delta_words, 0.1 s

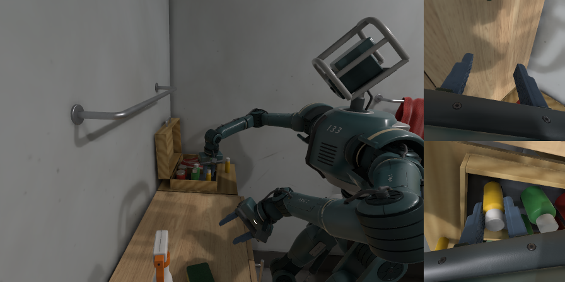R 0 518 1102, -8 98 18, -93 -1 -37, 27. L 72 485 630, -66 69 29, -63 -72 28, 58. Base. Camera 585, 1 30 95, 100 -3 0

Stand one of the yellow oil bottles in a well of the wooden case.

R down 2 tipaway 0 close 3 L right 0 B500500500
